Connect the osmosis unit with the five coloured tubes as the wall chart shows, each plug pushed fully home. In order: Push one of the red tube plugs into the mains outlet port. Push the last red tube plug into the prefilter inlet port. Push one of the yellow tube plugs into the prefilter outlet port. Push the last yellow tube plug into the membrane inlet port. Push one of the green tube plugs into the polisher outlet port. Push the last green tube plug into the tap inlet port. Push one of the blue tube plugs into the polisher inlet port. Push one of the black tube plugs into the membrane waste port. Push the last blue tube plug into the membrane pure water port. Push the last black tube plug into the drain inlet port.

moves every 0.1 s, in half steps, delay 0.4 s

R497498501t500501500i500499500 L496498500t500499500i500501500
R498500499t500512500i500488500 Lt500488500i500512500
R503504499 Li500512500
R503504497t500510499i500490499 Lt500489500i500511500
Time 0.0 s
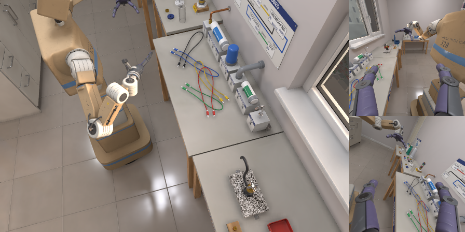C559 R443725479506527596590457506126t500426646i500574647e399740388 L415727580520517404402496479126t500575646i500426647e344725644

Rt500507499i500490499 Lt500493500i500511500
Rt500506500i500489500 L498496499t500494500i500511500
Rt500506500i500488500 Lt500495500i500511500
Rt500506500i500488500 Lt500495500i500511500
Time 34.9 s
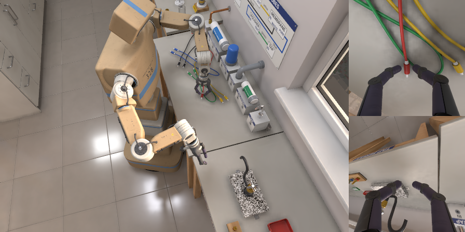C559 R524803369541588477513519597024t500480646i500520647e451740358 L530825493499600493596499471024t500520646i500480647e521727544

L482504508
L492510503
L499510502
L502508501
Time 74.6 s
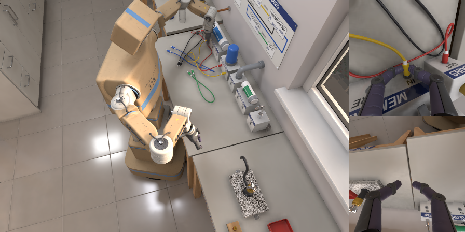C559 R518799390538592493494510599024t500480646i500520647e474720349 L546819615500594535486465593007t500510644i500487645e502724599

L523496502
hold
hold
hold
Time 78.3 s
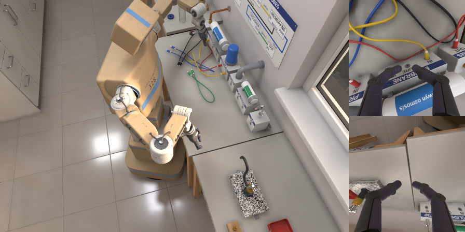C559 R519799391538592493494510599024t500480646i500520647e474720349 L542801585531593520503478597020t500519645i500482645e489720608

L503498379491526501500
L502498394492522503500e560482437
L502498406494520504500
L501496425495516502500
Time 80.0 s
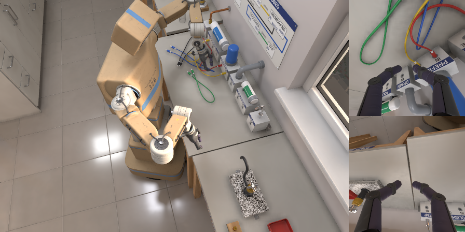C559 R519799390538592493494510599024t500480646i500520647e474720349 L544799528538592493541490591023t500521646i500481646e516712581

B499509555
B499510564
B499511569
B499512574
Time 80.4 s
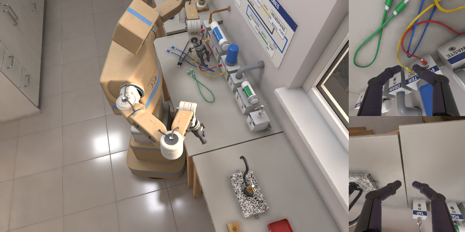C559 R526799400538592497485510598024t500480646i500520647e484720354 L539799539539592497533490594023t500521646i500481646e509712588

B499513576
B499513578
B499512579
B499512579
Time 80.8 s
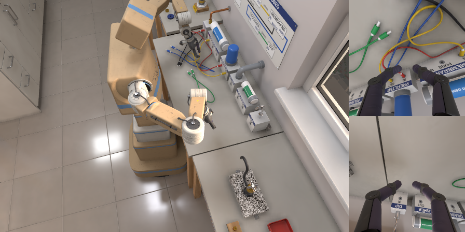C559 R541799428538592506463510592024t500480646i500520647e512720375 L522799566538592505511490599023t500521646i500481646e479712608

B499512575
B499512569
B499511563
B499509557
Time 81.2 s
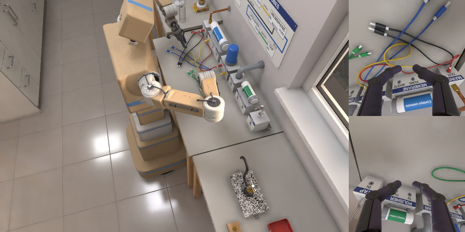C559 R550799460536592514442510581024t500480646i500520647e534720401 L499799590536592514487490599023t500521646i500481646e447712620

B499507548
L499496497 B500506538
B500505527
B500503517
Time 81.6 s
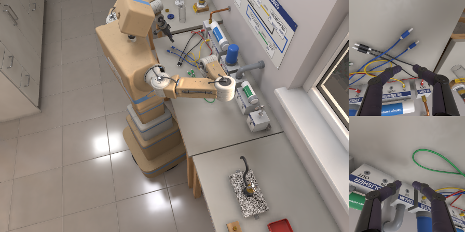C559 R551799486532592521428510569024t500480646i500520647e547720425 L476799604533592521469490594023t500521646i500481646e420712624

hold
hold
hold
hold
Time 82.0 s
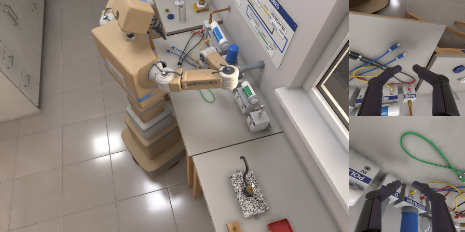C559 R550799499530592524422510562024t500480646i500520647e551720438 L465799610531592524460490591023t500521646i500481646e407712624

hold
R487500512500496500500e500490523
R477504527498492499500e499482547
R464508548496478499500e496478567
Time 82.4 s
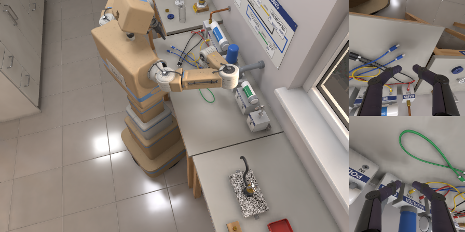C559 R550799498530592524422510562024t500480646i500520647e551720438 L465799609531592524460490591023t500521646i500481646e407712624

R452512565494464498500e492484576
R440518580491452496500
R430524593485444499500
R429532597479440505500
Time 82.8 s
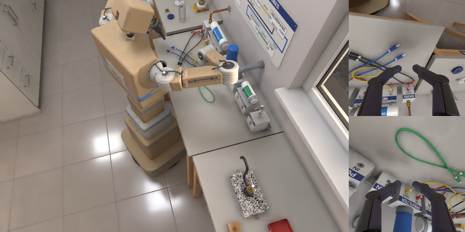C559 R546800504529592525417511555024t500480646i500520647e551716446 L465799609531592524460490591023t500521646i500481646e407712624

R428540599477438510500
R437542587476442512500
R449542572478450513500
R463536552484462513500
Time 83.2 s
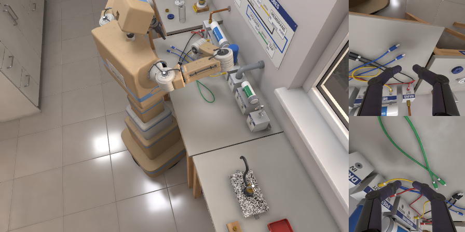C559 R533806524519595523403515518024t500480646i500520647e547718468 L465799609531592524460490591023t500521646i500481646e407712624

R473532537489472513500
R483522523495486507500
R491512512
hold
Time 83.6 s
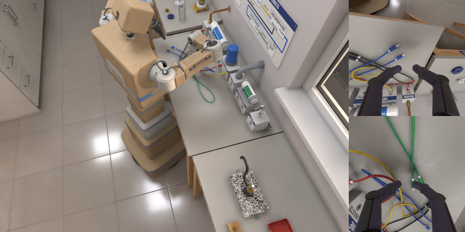C559 R521816540503599510402505479024t500480646i500520647e536724487 L465799610531592524460490591023t500521646i500481646e407712624

R499498497
R499498497500500500500
hold
hold
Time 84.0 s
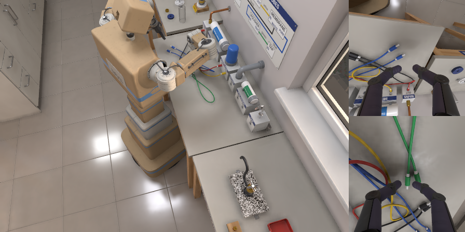C559 R518820544499600508404501473024t500480646i500520647e532727492 L465799610531592524460490591023t500521646i500481646e407712624

R500496496
hold
R503506499
R506520502498502499500
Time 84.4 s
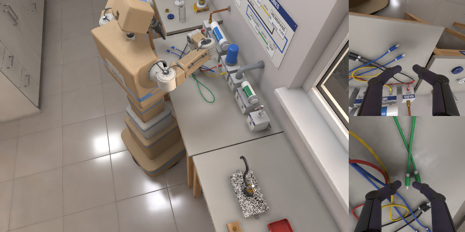C559 R518820544499600508404501473024t500480646i500520647e532727492 L465799610531592524460490591023t500521646i500481646e407712624

R506528502
R503524499e491512507
R503516497
R511504500
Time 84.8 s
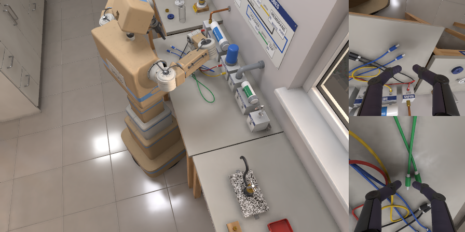C559 R519821544499600507404501473024t500480646i500520647e532727492 L465799609531592524460490591023t500521646i500481646e407712624

R513502501
R507506498
R501510498t500499500
R497510497
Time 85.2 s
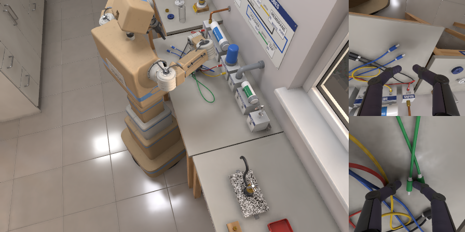C559 R520826545499600507403501474024t500480646i500520647e530730494 L465799609531592524460490591023t500521646i500481646e407712624

R495510496
Rt500504500i500496500
hold
hold
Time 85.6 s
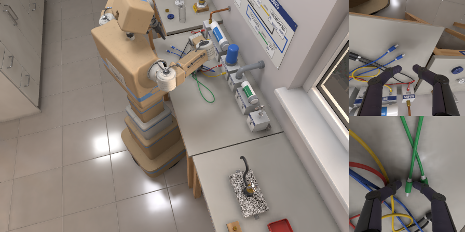C559 R521827545499600507403501474023t500480646i500520646e530731494 L465799609531592524460490591023t500521646i500481646e407712624

Rt500504501i500497501
Ri500497501
Rt500504500i500501500
Rt500506500i500502500
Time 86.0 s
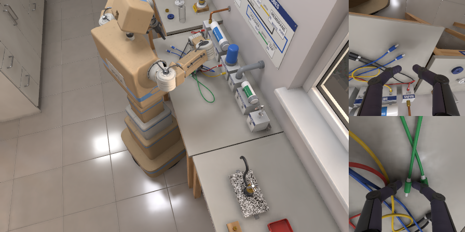C559 R521827545500600507403502474018t500482646i500517646e530731494 L465799609531592524460490591023t500521646i500481646e407712624

hold
Rt500505500
Rt500506500
hold
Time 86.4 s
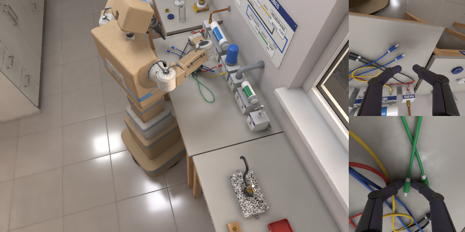C559 R522827545500600507403502474016t500485646i500517646e530731494 L465799609531592524460490591023t500521646i500481646e407712624

Rt500506500
Rt500502499i500499500
Rt500515493i500479492
Rt500527484i500461478
Rt500535476i500452465
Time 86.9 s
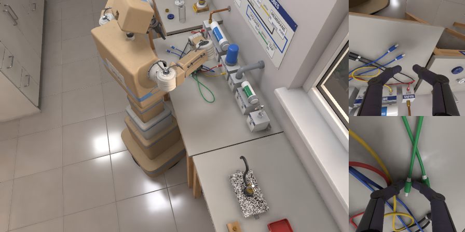C559 R522827546501600507403503474013t500488647i500518646e530731494 L465799609531592524460490591023t500521646i500481646e407712624

Ri500454466
Rt500533477
Ri500454467
Rt500532478
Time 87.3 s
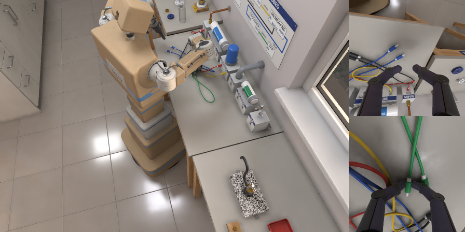C559 R521827546500600507403502474008t500491645i500516645e530731494 L465799610531592524460490591023t500521646i500481646e407712624

hold
R498500489
R501486481
R510466469503508497500
R518444458507518492500
R527434440512530490500
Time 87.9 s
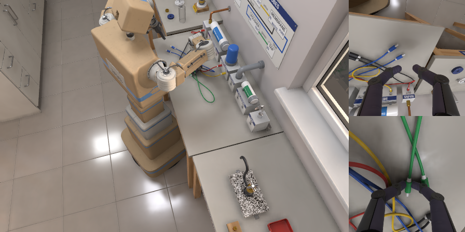C559 R521827545500600507403501474007t500492644i500515645e530731494 L465799610531592524460490591023t500521646i500481646e407712624

R537430420516540487500
R546438402518548486500e552462404 Le500500500
R551456389520552488500e545472399
R556470382518552492500e538484390
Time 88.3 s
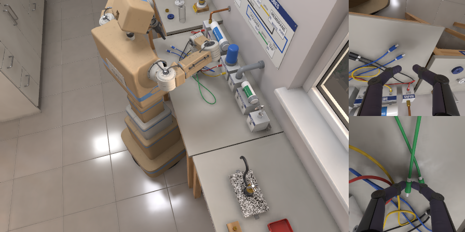C559 R525817536506599512401508487007t500492644i500515645e539725483 L465799610531592524460490591023t500521646i500481646e407712624

R558478381514552497500e529488380
R558486381508552501500
R558492381503552503500
R560498382498552506500
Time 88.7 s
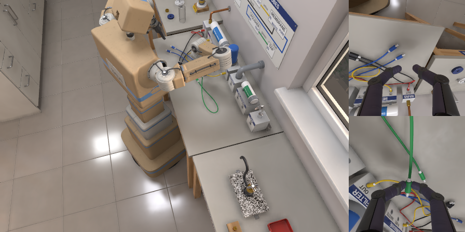C559 R536807514522595522405516525007t500492644i500515645e549718460 L465799609531592524460490591023t500521646i500481646e407712624

R560506384492552510500
R561510386487554512500e486492426
R563514387480556512500e488488448
R563520396477554510500e495498481
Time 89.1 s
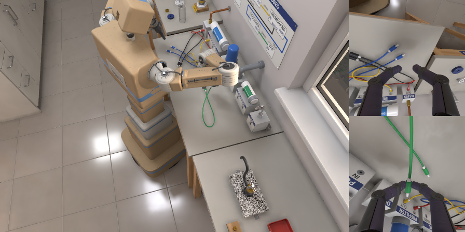C559 R548805492527595518419512557007t500492644i500515645e551718440 L465799609531592524460490591023t500521646i500481646e407712624

R561526412475548510500e503506510
R562532440476542506500
R558538477480532503500
R549534501487520501500
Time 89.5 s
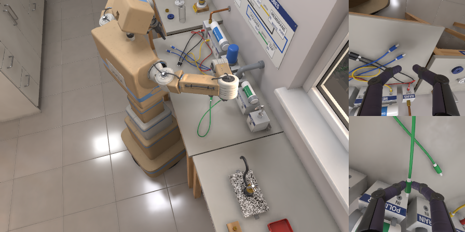C559 R562809464520598495450515585007t500492644i500515645e548718420 L465799609531592524460490591023t500521646i500481646e407712624

R534520511494508500500
R521506508498502499500
R511498504
R506498502
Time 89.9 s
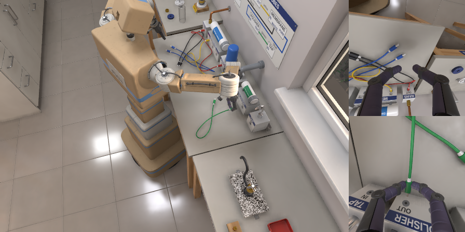C559 R575817455512597477472525592007t500492644i500515645e550721430 L465799609531592524460490591023t500521646i500481646e407712624

hold
hold
hold
hold
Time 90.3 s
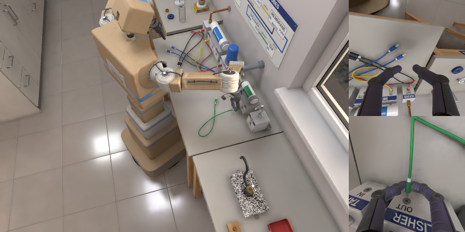C559 R578818456512596476472526592007t500492644i500515645e551722433 L465799609531592524460490591023t500521646i500481646e407712624

hold
R498496499
hold
hold
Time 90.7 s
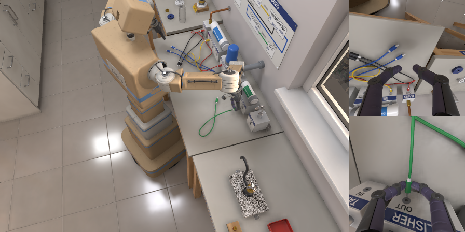C559 R578819457512596476472526592007t500492644i500515645e551722433 L465799609531592524460490591023t500521646i500481646e407712624

R504494501
R512492502499500502500
R516494504
R514496503
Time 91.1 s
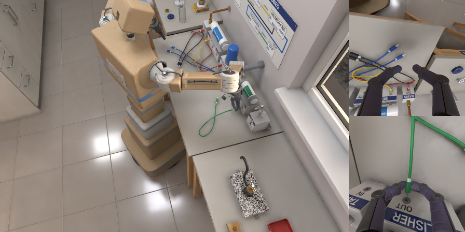C559 R578818457512596476472526592007t500492644i500515645e551722433 L465799609531592524460490591023t500521646i500481646e407712624

R507498503
R504498501
hold
hold
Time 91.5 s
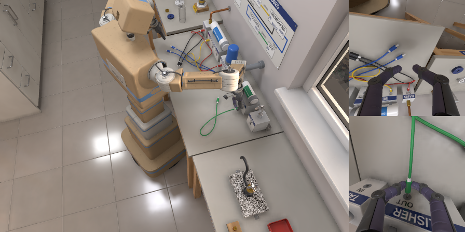C559 R581818457511596476472526592007t500492644i500515645e551722435 L465799609531592524460490591023t500521646i500481646e407712624

hold
R506496502
R511498504
R515498506
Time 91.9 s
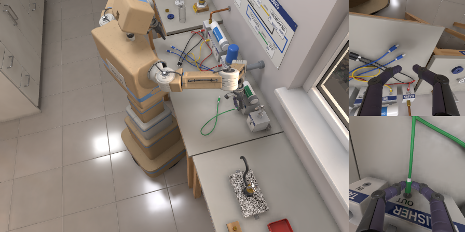C559 R582818457511596476472526592007t500492644i500515645e551722436 L465799609531592524460490591023t500521646i500481646e407712624

R519496507
R519494507
R521496508
R521496508
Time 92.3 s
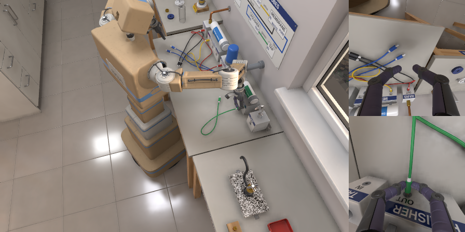C559 R584818458511596476472526592007t500492644i500515645e551723438 L465799609531592524460490591023t500521646i500481646e407712624

R517498506501500496500
R515496506
hold
hold
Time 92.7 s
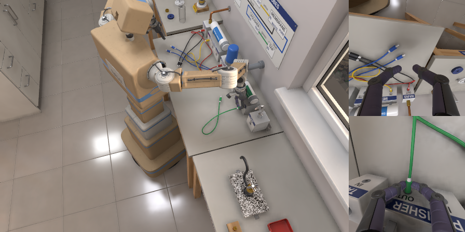C559 R585818458510596475472527592007t500492644i500515645e551723440 L465799609531592524460490591023t500521646i500481646e407712624

R509498504
R502498501
R498498499
R494498498
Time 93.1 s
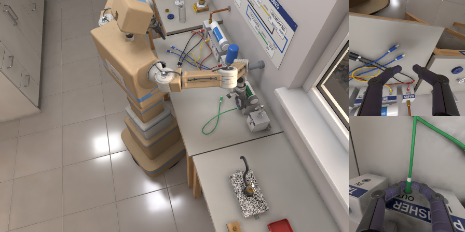C559 R585818458510596475472527592007t500492644i500515645e551723440 L465799609531592524460490591023t500521646i500481646e407712624

R493498497
hold
hold
hold
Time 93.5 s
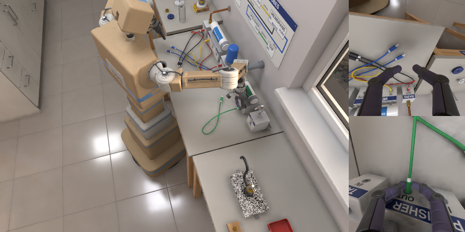C559 R585818458512596476472527592007t500492645i500515645e552723438 L465799609531592524460490591023t500521646i500481646e407712624

R496496499
hold
hold
hold
R498496499
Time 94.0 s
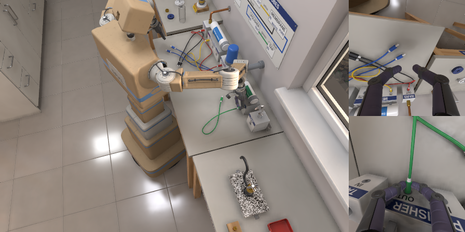C559 R585818458512596476472526592007t500492644i500516645e551723437 L465799609531592524460490591023t500521646i500481646e407712624

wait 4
R496498499t500519489i500471485
R494498498t500502499i500497499
Rt500498500i500502500
R494498498t500497500i500504500
Rt500489500i500507500
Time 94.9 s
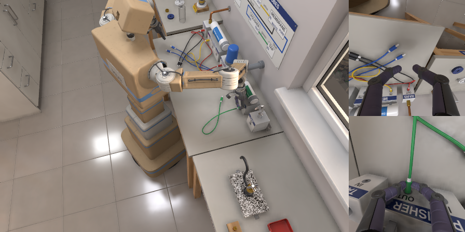C559 R585818458512596476472526592007t500492644i500516645e551723437 L465799609531592524460490591023t500521646i500481646e407712624

Rt500486501i500509501
Rt500490501i500505501
Ri500500501
hold
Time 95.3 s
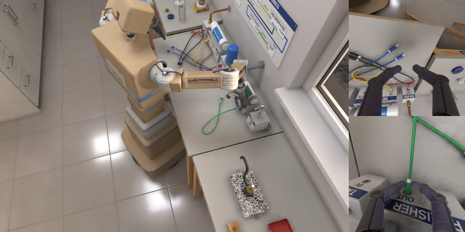C559 R584818458512596476472526592017t500486645i500520645e551723437 L465799609531592524460490591023t500521646i500481646e407712624

hold
R496490500
R490478498
R478466500502494501500
R464456505506480502500
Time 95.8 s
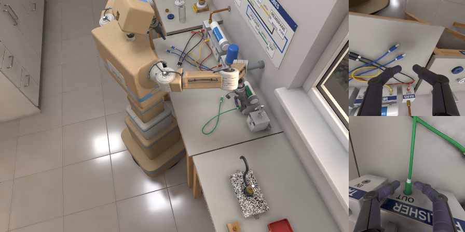C559 R584818458512596476472526592030t500477646i500523647e551723437 L465799609531592524460490591023t500521646i500481646e407712624

R453458516509464505500
R445474531512450507500
R445492543516440508500t500502500i500496499
R448506551515436510500t500510497i500484495
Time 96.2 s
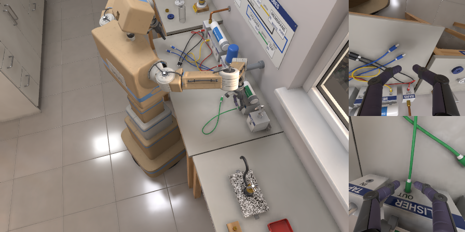C559 R582813458512597478469525592030t500477646i500523647e551721435 L465799609531592524460490591023t500521646i500481646e407712624

R454518553513436511500t500504499i500494498
R455526551512434513500t500512496i500484494e503508508
R459528544511440511500t500496502i500507503
R467530535510452508500
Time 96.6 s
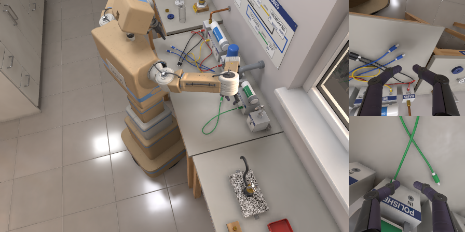C559 R571809466514599492435515575027t500478646i500521646e549718426 L465799609531592524460490591023t500521646i500481646e407712624

R476528523506470507500
R487516512503486503500
R492508505
hold
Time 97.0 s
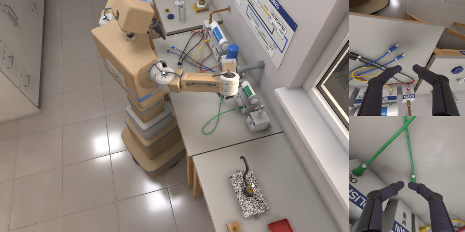C559 R562817478506600506406503535017t500482645i500515645e550721428 L465799609531592524460490591023t500521646i500481646e407712624

hold
hold
hold
hold
